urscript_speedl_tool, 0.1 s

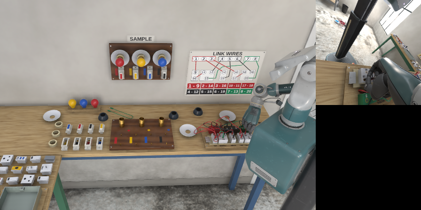R 520 1007 1050, -3 100 -4, -45 -4 -89, 0, tips 18 41 107, 19 52 108, 6 45 63, -10 43 56, -22 41 51. Base. Camera 1916, 2 63 78, 100 -3 0

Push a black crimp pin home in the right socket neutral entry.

speedl(in_tool([0.000, 0.000, 0.000, 0.00, 0.00, 0.00]), a=5)
rq_move(254)
set_thumb([-0.020, -0.150, 0.101])
set_index([-0.030, 0.140, 0.100])
set_middle([0.000, 0.000, 0.020])
set_ring([0.000, -0.010, 0.050])
set_little([0.004, -0.016, 0.045])
set_base([0.000, 0.000, 0.00])
